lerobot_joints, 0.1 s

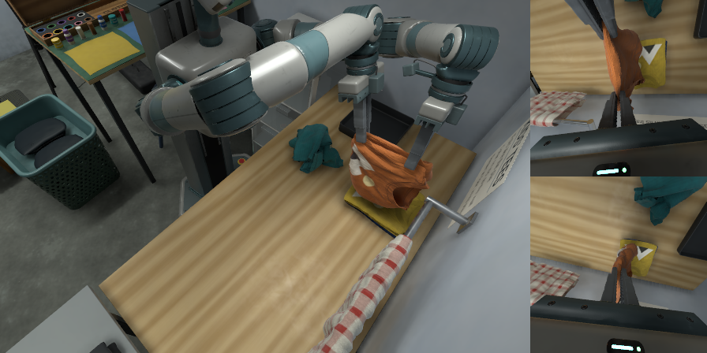R joints 128 11 -96 99 -75 91 -92, 564 14 1067, 36 -12 -92, 6 99 -11, 8. L joints 104 14 -71 69 98 -100 57, 696 8 1068, 11 -25 -96, 5 97 -25, 8. Torso joints 539. Base. Camera 683 -536 1608, -36 45 -82, 78 62 0
{"right_j1.pos": 127.7, "right_j2.pos": 11.0, "right_j3.pos": -96.2, "right_j4.pos": 99.5, "right_j5.pos": -75.3, "right_j6.pos": 91.3, "right_j7.pos": -92.3, "right_grip.pos": 6, "left_j1.pos": 104.4, "left_j2.pos": 14.0, "left_j3.pos": -70.6, "left_j4.pos": 69.0, "left_j5.pos": 97.6, "left_j6.pos": -100.1, "left_j7.pos": 57.2, "left_grip.pos": 6, "t1.pos": 538.5, "forward.pos": 0.0, "left.pos": 0.0, "turn_left.pos": 0.0}

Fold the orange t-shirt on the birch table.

{"right_j1.pos": 129.2, "right_j2.pos": 14.3, "right_j3.pos": -94.2, "right_j4.pos": 100.9, "right_j5.pos": -73.1, "right_j6.pos": 92.5, "right_j7.pos": -93.2, "right_grip.pos": 6, "left_j1.pos": 107.5, "left_j2.pos": 9.7, "left_j3.pos": -71.3, "left_j4.pos": 64.8, "left_j5.pos": 98.2, "left_j6.pos": -103.8, "left_j7.pos": 57.7, "left_grip.pos": 5, "t1.pos": 538.5, "forward.pos": 0.1, "left.pos": 0.0, "turn_left.pos": 0.0}
